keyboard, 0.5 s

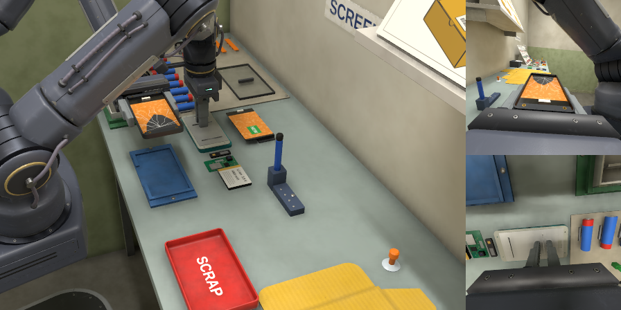R -65 617 1017, 0 100 0, -36 0 93, 13. L -144 491 823, 37 0 -93, -93 0 -37, 74. Base. Camera 640, 1 58 82, 100 -1 0

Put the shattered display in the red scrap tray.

R> r71 s3 e15 z13 L> x10
